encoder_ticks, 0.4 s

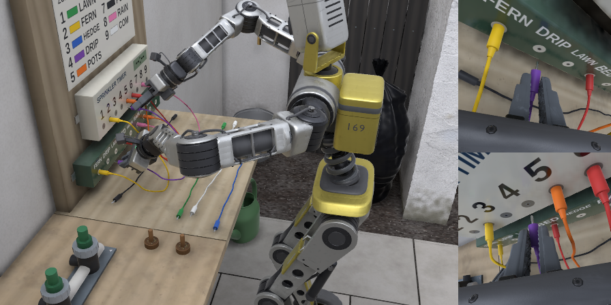R joints 111 16 -110 93 -117 47 -76, 578 43 207, 69 33 -64, 4 -90 -43, 11. L joints 100 52 -118 108 -140 35 -79, 567 183 95, 72 -27 -64, 4 -91 42, 11. Torso joints 411. Base. Camera -68 1314 909, 23 -82 -53, -96 -27 0
3315,2229,795,3105,712,2583,1179,11,3187,2643,707,3282,456,2445,1148,11,411,0,0,2048

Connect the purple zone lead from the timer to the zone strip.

3309,2220,796,3072,727,2573,1153,0,3181,2625,706,3241,469,2418,1130,0,411,0,0,2048
